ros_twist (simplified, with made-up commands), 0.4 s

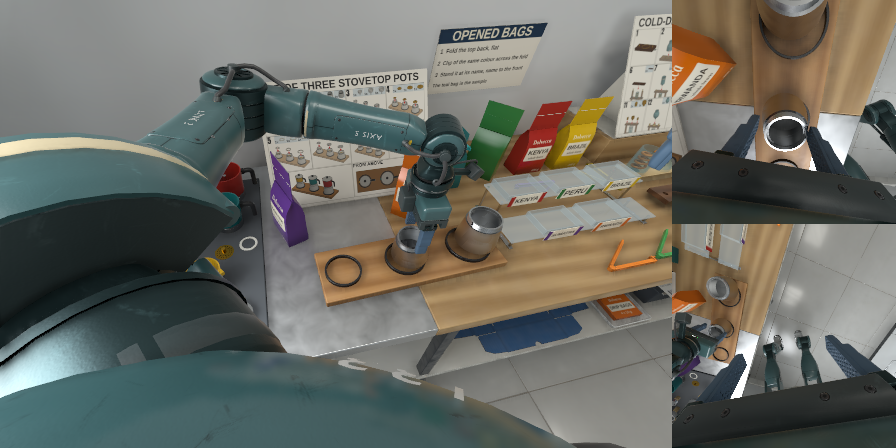R 478 -54 376, 0 0 -100, 0 -100 0, 110. L 476 221 92, 2 0 -100, -65 -76 -1, 67. Base. Head 45 47. Camera 86 56 537, 48 48 -73, 71 -71 0

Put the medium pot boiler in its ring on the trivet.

right_twist: {linear: {x: 0.000, y: 0.000, z: 0.000}, angular: {x: 0.00, y: 0.00, z: 0.00}}
right_gripper: {position: 0.110}
left_twist: {linear: {x: -0.006, y: 0.004, z: 0.000}, angular: {x: 0.00, y: 0.00, z: 0.00}}
left_gripper: {position: 0.027}
cmd_vel: {linear: {x: 0.000, y: 0.000}, angular: {z: 0.000}}
head: {pan: 0.00, tilt: 0.00}
